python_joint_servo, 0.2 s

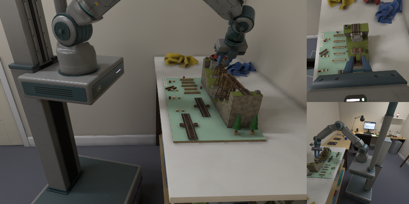R joints 6 50 20 80 19 58 72, 631 183 156, -14 51 -85, 96 27 0, 25. Torso joints 555. Base. Camera 548 -745 440, -21 86 -47, 97 23 0
arm.servo_j([0.104, 0.867, 0.356, 1.398, 0.336, 1.011, 1.249])
arm.gripper.move(0.025)
torso.move(0.555)
base.move(0.000, 0.000, 0.000)

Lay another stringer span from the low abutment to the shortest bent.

arm.servo_j([0.089, 0.859, 0.358, 1.403, 0.338, 1.006, 1.264])
arm.gripper.move(0.019)
